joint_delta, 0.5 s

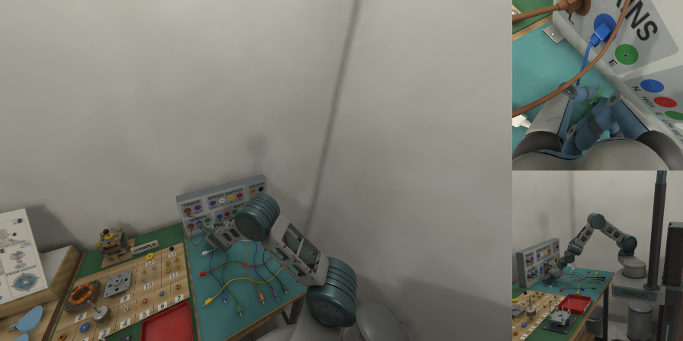R joints 59 -96 47 103 24 -9 121, 657 71 18, 71 2 -71, 3 -100 0, 7, tips 0 -16 158, -23 0 94, 0 9 158, 17 0 122. Torso joints 587. Base. Camera 22 126 761, 79 -35 -51, -41 -91 0

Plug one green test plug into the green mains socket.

R501498469509499521491493t500508496i499500505m500488493r507500486 B500500500
